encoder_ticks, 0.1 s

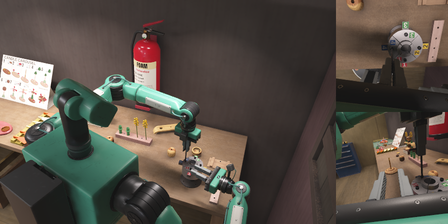R joints 1 43 1 115 -49 75 -70, 437 -229 188, -2 100 0, 100 2 1, 24. L joints 98 1 -92 87 -83 88 88, 518 -134 203, 1 0 -100, 3 -100 0, 4. Torso joints 658. Base. Camera -334 -578 1085, 68 44 -58, 56 -83 3
2061,2540,2063,3356,1491,2901,1252,24,3162,2058,996,3039,1109,3046,3047,4,658,0,0,2048

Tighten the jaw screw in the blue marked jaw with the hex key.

2061,2540,2063,3355,1491,2901,1252,24,3150,2060,1007,3040,1098,3055,2729,0,658,0,0,2048
